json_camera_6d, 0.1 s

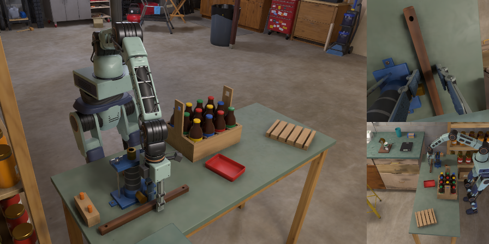R -98 271 1045, -4 87 49, 62 41 -68, 46. Base. Camera 779, 5 -87 -49
{"arm": {"position": [-0.098, 0.271, 1.045], "rotation": [0.787, -0.273, 0.553, 0.615, 0.406, -0.676], "gripper": 0.046}, "base": [0.000, 0.000, 0.000]}

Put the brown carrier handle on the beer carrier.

{"arm": {"position": [-0.098, 0.274, 1.048], "rotation": [0.787, -0.275, 0.552, 0.615, 0.402, -0.678], "gripper": 0.045}, "base": [0.000, 0.000, 0.000]}
